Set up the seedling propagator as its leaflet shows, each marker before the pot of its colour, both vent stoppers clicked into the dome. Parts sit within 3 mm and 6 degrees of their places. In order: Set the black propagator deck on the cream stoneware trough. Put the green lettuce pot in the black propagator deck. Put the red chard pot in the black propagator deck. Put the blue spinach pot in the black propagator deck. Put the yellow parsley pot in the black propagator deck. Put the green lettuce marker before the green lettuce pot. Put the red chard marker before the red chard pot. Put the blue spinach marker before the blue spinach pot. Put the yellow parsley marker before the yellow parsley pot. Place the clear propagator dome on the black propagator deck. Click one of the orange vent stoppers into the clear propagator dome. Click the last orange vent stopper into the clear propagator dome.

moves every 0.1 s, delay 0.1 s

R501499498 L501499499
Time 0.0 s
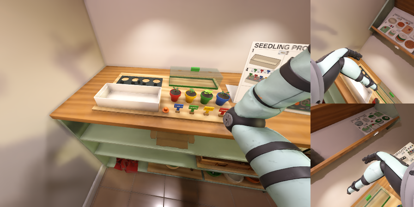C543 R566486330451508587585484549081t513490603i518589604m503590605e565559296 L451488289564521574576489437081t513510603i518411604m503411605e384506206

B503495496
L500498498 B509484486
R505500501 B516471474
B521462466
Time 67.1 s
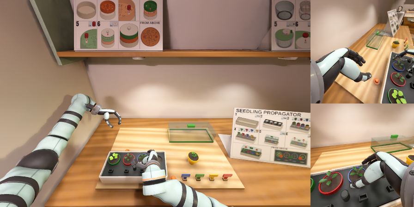C530 R491622328442571540557501582037t513506606i513573607m505537560e567622269 L445599360545576452437489423032t512483604i518439605m504438605e411582293

R542485498501501500500t500495499i500505499m500500502e529500493
R549493499501502500500t500491499i500509498e539499490
R551496500500502500500t500496499e543495489
R551497500500502499500e544492487
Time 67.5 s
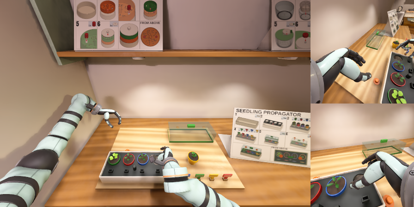C530 R510618328442571541559501581047t513499605i513580605m505537562e583622265 L445599360545576452437489423032t512483604i518439605m504438605e410582293

R550496499500502499500e544489485
R549496499500502500500e545486483
R550497500e545482482
R550496500500502500500e544478480
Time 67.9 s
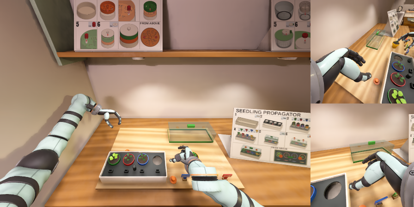C530 R533617328444571542561501580048t513498604i513581605m505537562e604615258 L445599360545576453437489423032t512483604i518439605m504438605e410582293

R550496499e542475477
R548498499501502499500e539472474
R546502499501502499500e533472473
R540506499500502500500e526476474
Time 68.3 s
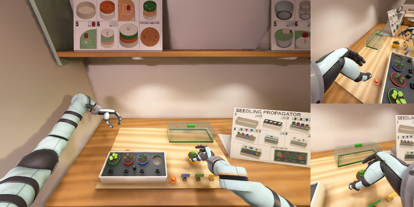C530 R554617329445571544563500578048t513498604i513581605m505537562e621603246 L445599360545576453437489423032t512483604i518439605m504438605e410582293

R529509499
R517508500
R507505500
hold
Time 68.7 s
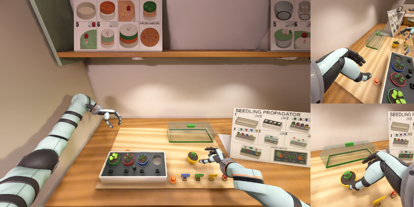C530 R563621329445571545563500577048t513498604i513581605m505537562e626598240 L445599360545576453437489423032t512483604i518439605m504438605e410582293

hold
hold
hold
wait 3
R494507501
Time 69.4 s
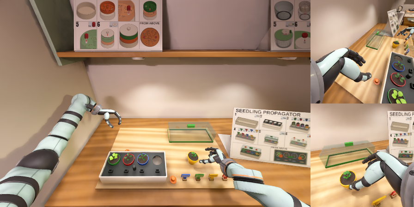C530 R563621329445571545564500577048t513498604i513581605m505537562e626599240 L445599360545576452437489423032t512483604i518439605m504438605e410582293

R488516505
R485520508
R484520509
R486517509e486514510
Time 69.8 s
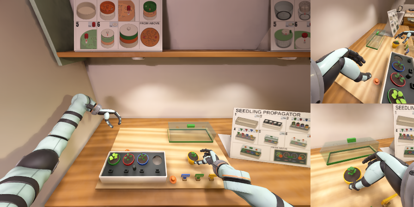C530 R557630332445571545563500577048t513498604i513581605m505537562e619607243 L445599360545576453437489423032t512483604i518439605m504438605e410582293

R489513507e489510509
R494507503e493506505
Re498502502
hold
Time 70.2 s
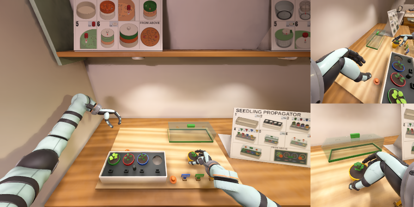C530 R554633334445571545564500577048t513498604i513581605m505537562e616610245 L445599360545576453437489423032t512483604i518439605m504438605e410582293

hold
hold
R500498500
R501498500
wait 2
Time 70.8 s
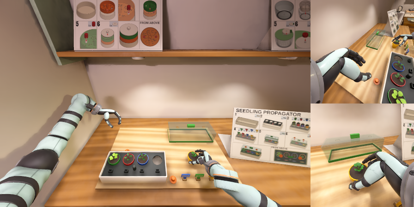C530 R554633335445571545564500577048t513498604i513581605m505537562e616609245 L445599360545576453437489423032t512483604i518439605m504438605e410582293

hold
Rt500506500i500494500
hold
Ri500494500
Rt500505500i500494500
Rt500505500i500494500
Ri500494500
Rt500502500i500497500
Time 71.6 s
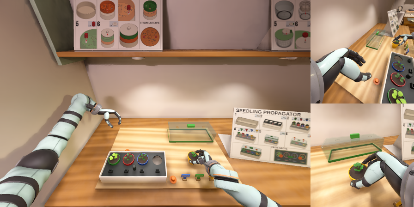C530 R554633335445571545564500577036t513506604i513571605m505537562e616609245 L445599360545576452437489423032t512483604i518439605m504438605e410582293

Rt500507500i500492500m500500499
Rt501513500i501487500m500500497
Rt501514499i501486499
R499494499t500515499i501485498m500500497
R498486499m500500497
R490480500i501485499
R476477501500499500500m500500497e486506520
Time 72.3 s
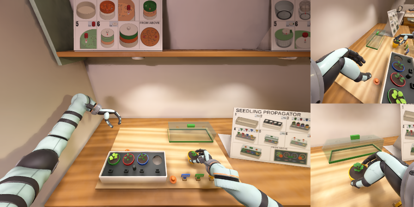C530 R553630335446571545564500577035t512506604i513570605m505537558e615610247 L445599360545576452437489423032t512483604i518439605m504438605e410582293

R464477503501498500500e477510527
R458480504501498500500e469513530
R456481502500498500500t502515499m500500498e465514529
R456481498500498500500e462513527
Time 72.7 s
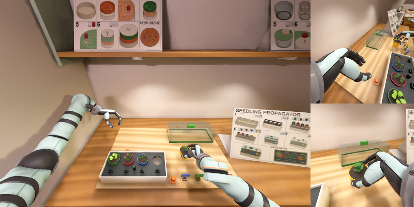C530 R537621336444571544562500579035t512506604i513570606m505537555e602615259 L445599360545576452437489423032t512483604i518439605m504438605e410582293

R457481493500498500500e461511522
R458480487500497500500m500501498e459511517
R459486484e462510512
R462498485500498500500
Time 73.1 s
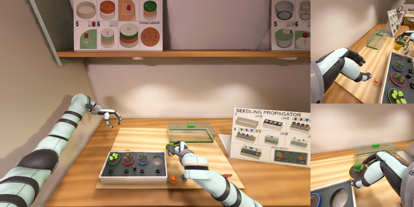C530 R518613332443571542559500581035t513506605i513570606m505538553e585620266 L445599360545576452437489423032t512483604i518439605m504438605e410582293

R469506489500498500500
R480511494500498501500
R490509497
hold
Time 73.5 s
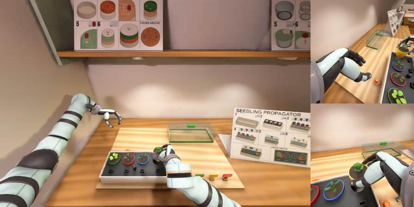C530 R506617329442571540557500582035t513506605i513570606m505538552e578623266 L445599360545576452437489423032t512483604i518439605m504438605e411582293

hold
hold
hold
R501508499e506498501
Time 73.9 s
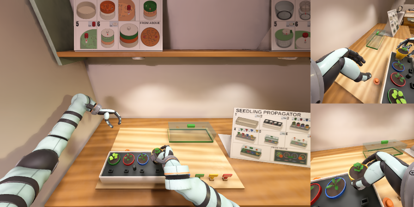C530 R505617328442571540557500582035t513506605i513570606m505538552e578623266 L445599360545576453437489423032t512483604i518439605m504438605e410582293

R501516499e510498499
R502518499e509499497
R502518499e507499497
R501517499e506499497
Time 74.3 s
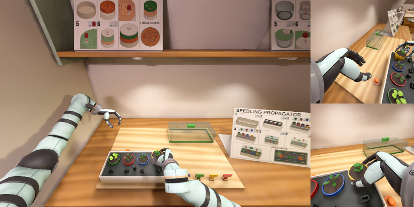C530 R505624328442571540557500582035t513506605i513570606m505538552e582622265 L445599360545576453437489423032t512483604i518439605m504438605e410582293

R500514499e505499498
R501508498
hold
hold
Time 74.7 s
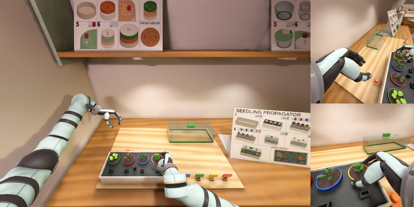C530 R506630328442570540557500582035t514506605i513570606m505538552e583622264 L445599360545576453437489423032t512483604i518439605m504438605e410582293

Rt500514499
Rt499511500i500489499
Rt500504500i500496500
Rt500499500i500501500
Rt500499500i500502500
Rt500498500i500502500
Rt500498500i500502500
Rt500495500i500506500m500500502
Rt499492500i499510500m500499505
Rt499494500i499510499
